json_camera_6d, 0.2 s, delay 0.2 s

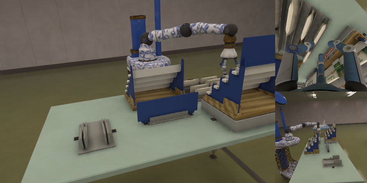R 560 -120 1154, 7 95 31, 26 28 -92, 43, tips 0 -29 147, 26 15 147, -26 15 147. Base. Camera 492, -7 -93 -36
{"arm": {"position": [0.560, -0.120, 1.154], "rotation": [0.963, -0.149, 0.223, 0.258, 0.283, -0.924], "gripper": 0.043, "thumb": [0.000, -0.029, 0.147], "index": [0.026, 0.015, 0.147], "middle": [-0.026, 0.015, 0.147]}, "base": [0.000, 0.000, 0.000]}

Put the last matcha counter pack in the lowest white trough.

{"arm": {"position": [0.563, -0.074, 1.171], "rotation": [0.963, -0.155, 0.222, 0.259, 0.277, -0.925], "gripper": 0.043, "thumb": [0.000, -0.030, 0.147], "index": [0.026, 0.015, 0.147], "middle": [-0.026, 0.015, 0.147]}, "base": [0.000, 0.000, 0.000]}
